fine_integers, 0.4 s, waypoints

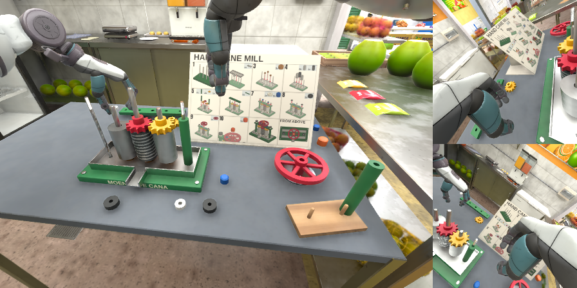R 672 56 270, 0 0 -100, 99 16 0, 31, tips 22 32 153, 34 84 155, 9 84 154. L 824 412 124, 0 1 -100, -72 69 0, 43, tips 22 -26 154, 33 -89 155, 9 -90 155. Base. Head 8 36. Camera 278 11 397, 80 11 -59, 13 -99 0
67242,5560,27015,20310,23942,70,3110,2151,3239,15315,3381,8410,15484,908,8369,15442,82385,41248,12414,-12316,28857,99,4272,2161,-2642,15365,3334,-8949,15472,889,-8958,15460,0,0,0,1309,6284

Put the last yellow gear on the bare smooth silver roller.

66949,-5979,21620,19109,24921,-13,3129,2166,3191,15344,3378,8417,15482,926,8432,15449,91753,29646,6871,-7730,30391,34,4253,2173,-2717,15303,3326,-8990,15500,885,-8961,15489,-2,10,-1,1335,6279
